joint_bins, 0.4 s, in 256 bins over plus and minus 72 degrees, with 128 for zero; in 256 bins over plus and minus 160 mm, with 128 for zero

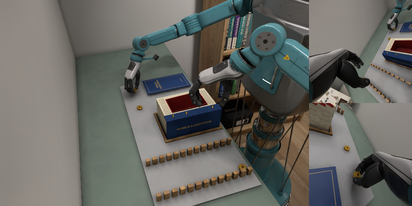R joints 59 34 -50 56 75 -55 -34, 620 -278 39, 0 -1 -100, 77 64 -1, 18, tips 16 30 124, 24 62 125, 7 63 126. L joints 82 57 -54 115 76 -83 28, 482 229 311, 0 0 -100, -90 43 0, 46, tips 15 -16 124, 24 -77 125, 7 -77 125. Torso joints 359. Base. Camera 756 698 748, -18 -75 -64, -96 28 -5

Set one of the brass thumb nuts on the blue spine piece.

137 135 130 143 126 113 141 8 128 126 128 129 129 128 128 129 128 128 128 128 128 128 128 128 121 128 128 128 128 128 128 128 128 128 128 128 128 128
